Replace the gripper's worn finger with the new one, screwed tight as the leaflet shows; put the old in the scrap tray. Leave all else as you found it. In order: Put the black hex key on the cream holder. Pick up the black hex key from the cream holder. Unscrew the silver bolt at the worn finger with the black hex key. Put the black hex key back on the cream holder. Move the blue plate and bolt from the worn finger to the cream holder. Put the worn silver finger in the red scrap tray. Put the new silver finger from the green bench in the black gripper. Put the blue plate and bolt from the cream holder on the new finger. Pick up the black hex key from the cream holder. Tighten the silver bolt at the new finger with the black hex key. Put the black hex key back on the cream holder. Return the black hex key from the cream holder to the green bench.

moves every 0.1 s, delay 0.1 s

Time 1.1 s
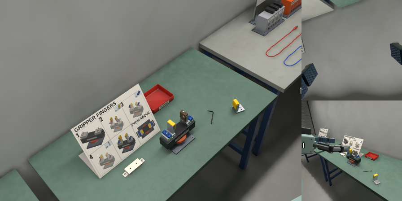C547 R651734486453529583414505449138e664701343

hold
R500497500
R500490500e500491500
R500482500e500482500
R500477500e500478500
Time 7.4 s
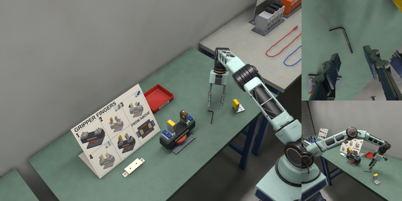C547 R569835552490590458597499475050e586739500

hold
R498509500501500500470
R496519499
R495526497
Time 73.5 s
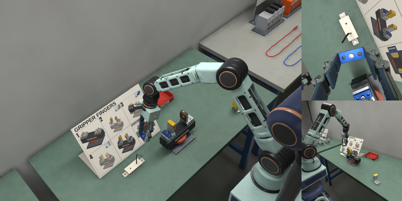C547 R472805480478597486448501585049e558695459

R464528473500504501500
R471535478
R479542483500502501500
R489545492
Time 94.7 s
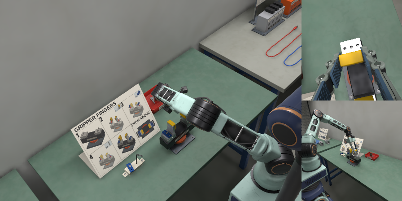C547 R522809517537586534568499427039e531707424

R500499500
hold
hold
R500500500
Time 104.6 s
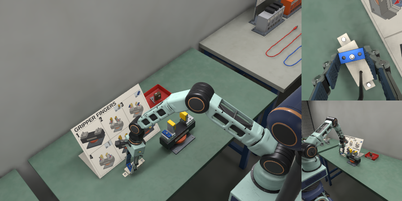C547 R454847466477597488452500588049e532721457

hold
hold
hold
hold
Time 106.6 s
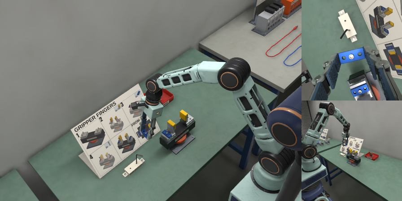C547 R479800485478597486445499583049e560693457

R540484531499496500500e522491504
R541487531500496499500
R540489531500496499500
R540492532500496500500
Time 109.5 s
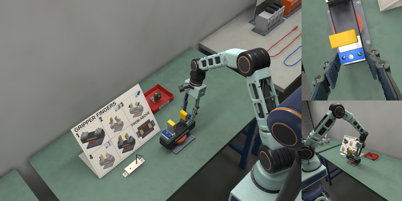C547 R530818524482597482432501573049e582698478

R500502500
R500503500
R500503500
R500503500
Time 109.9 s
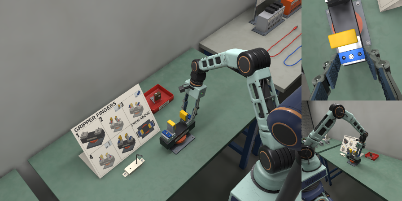C547 R530819524481597482432500573049e582698478

R500504500
R500506500
hold
hold
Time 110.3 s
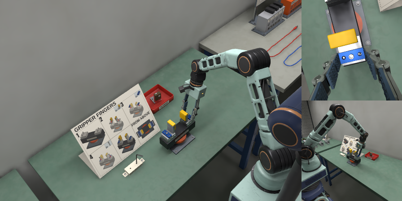C547 R530819524481596482432500573049e582699479

R500500500
R500495500
R500494500
hold
R500499500
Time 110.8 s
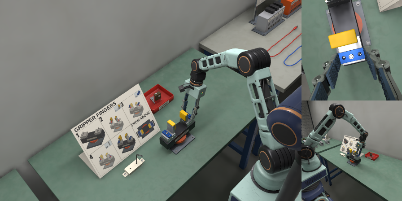C547 R530818524481597482432500573049e582698478

hold
hold
R500501500
R500502500
R500503500
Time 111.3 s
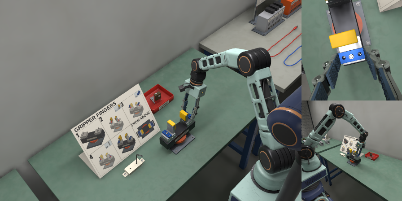C547 R530817524481597482432500573049e582698478

R501502500
R501502500
R500503500
R500505500
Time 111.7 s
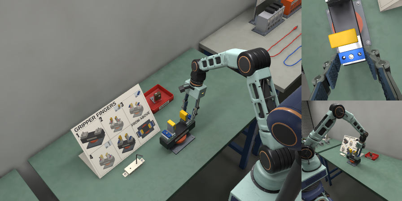C547 R530818524481597482432500573049e582698478

R500505500
R500504500
hold
hold
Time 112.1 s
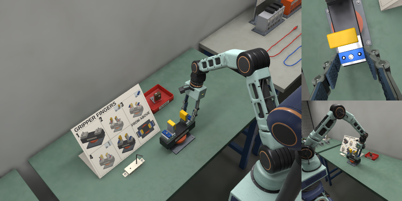C547 R530820524481597482432500573049e582699479

R500500500500500500514
R500500500500500500512
hold
hold
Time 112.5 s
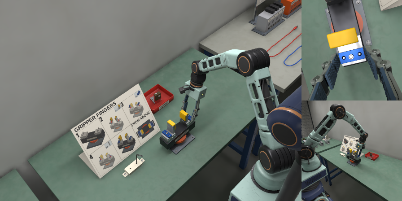C547 R530820524481597482432500573057e582699479

hold
hold
R500489500
R500475501
R501461502
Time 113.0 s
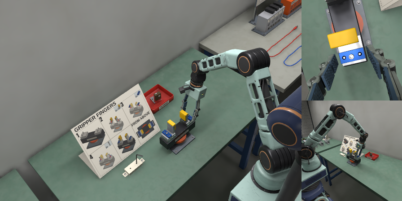C547 R530819524481597482432500573062e582698478

R501455501500501499466
R491458493500505498500
R477467483500510497500
R466482473499515495500
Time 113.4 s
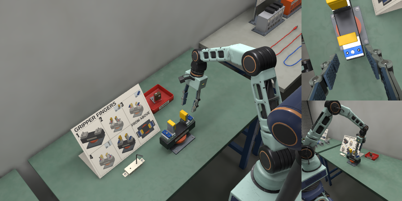C547 R529801523481597483434500575050e584691470

R459493469499517495500
R457502467500518495500
R459506467500518496500
R458509467500519496500
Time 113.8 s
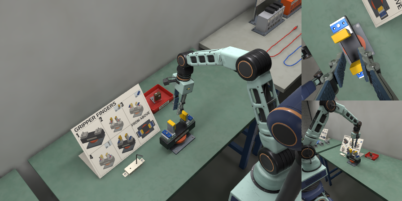C547 R512796511484598487454504589028e576688462

R459512469501518496500
R459515469501518496500e470506485
R460517469501518497500e469509485
R462520470501517498500e470511487
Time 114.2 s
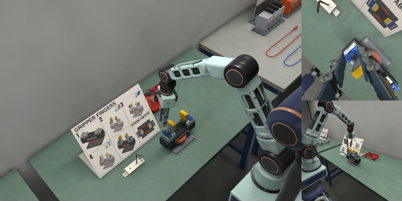C547 R494801497488599492481506598027e564690455

R462523471501517498500
R462526471501517498500
R464527472501516498500
R468527475501515498500
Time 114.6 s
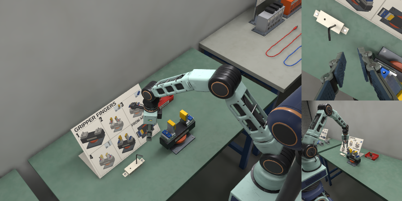C547 R477811483490599496507505600028e550696450

R471527478502513499500
R478522483501509500500
R486515489501506500500
R493507495
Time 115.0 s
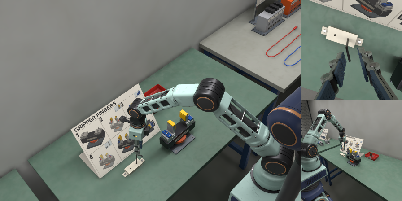C547 R465823474492600499526503597028e538705444

R497502498500501500500
R500499500
hold
R500501500500500501490
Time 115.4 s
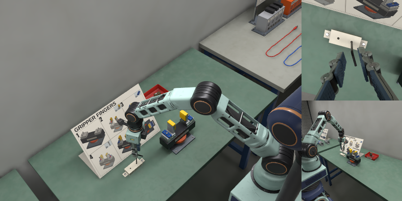C547 R463824472492600500529503596028e536707443

R499508501
R498515502500501501500
R498518501
R499515500
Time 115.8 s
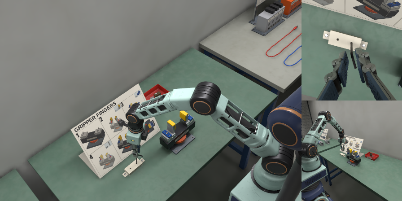C547 R462828473491600500529503596018e535708444

R500509500
R500503500
hold
R500500500500500500482
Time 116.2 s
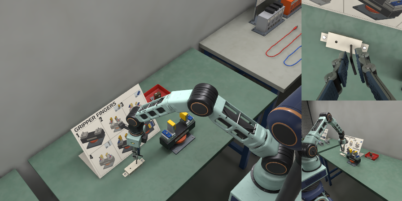C547 R462832473491600500530503595017e533710445

R500500500
hold
hold
hold
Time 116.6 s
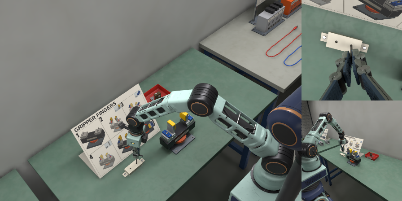C547 R462832473491600500530503595004e533710445

hold
hold
hold
R501491500
R502482502500498500500
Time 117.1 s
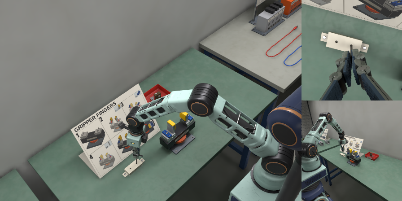C547 R462832473491600499530503595004e533710445

R507474508500494500500
R511469516501489499500
R516466523501484499500
R519465528501480499500
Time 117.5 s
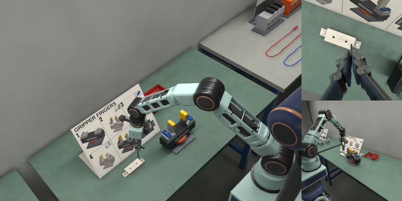C547 R466820477491600500518502598004e538705446

R521465531501478499500
R522465531502477499500
R524467531502476499500
R526468531501475499500
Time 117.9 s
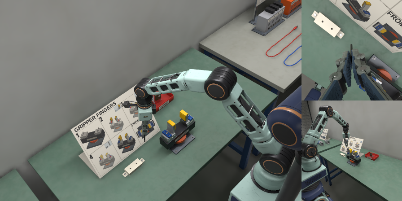C547 R475804491492600500484499599004e548698451

R528470531501474498500
R530471530502473498500
R534474528502472499500
R537476527501471499500
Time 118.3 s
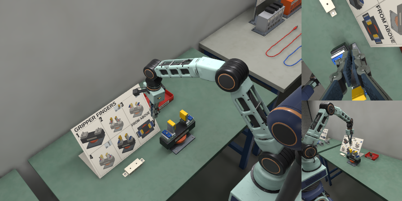C547 R488791504495600500447497585004e558693456

R540480525501470498500
R542483524501470498500
R545486522501469499500
R547491519500469499500
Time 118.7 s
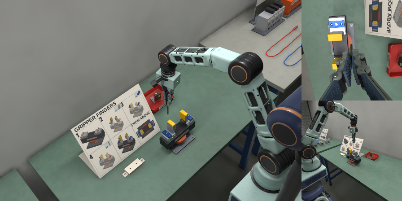C547 R506783515497600500415497553004e570689459

R548496517500469498500e522492498
R545502515501471498500
R533515511501478499500
R520526507500487499500
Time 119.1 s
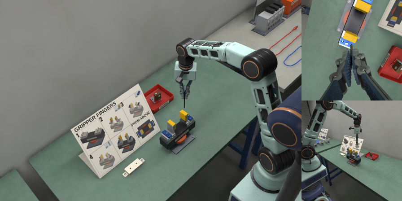C547 R526782522499600500401499512004e580685459

R508528503500494499500
R502521500
R500511499
R500503500
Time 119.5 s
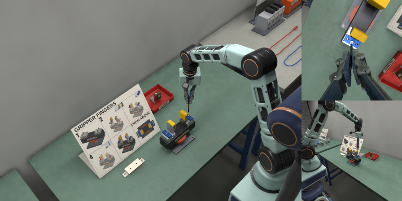C547 R529793523500600500400500504004e581686462

hold
hold
R500501500500492500500
R500503500499484500500
R499505501499479500500
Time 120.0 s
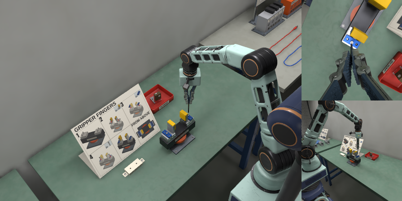C547 R529793523500600500400500499004e581686462

R499505501499477500500
R499503500500481500500
R500502500500488500500
R500502500500495500500
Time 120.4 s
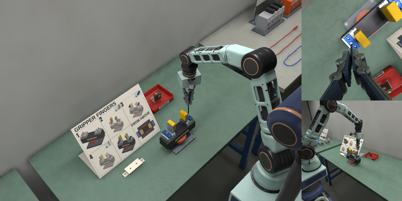C547 R529795523500600499405500468004e582688465

R500502500500498500500
hold
hold
hold
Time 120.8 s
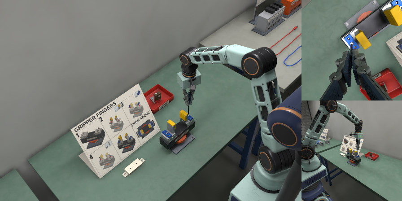C547 R529796523500600499407500464004e582688465

R500504500
R500507500
R500509500
R500507500
R500504500
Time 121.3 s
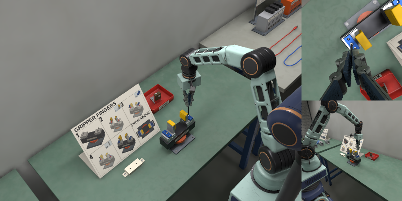C547 R529798523500600499407500464004e582689466

hold
hold
R500501500500523500500
R500501500500547500500
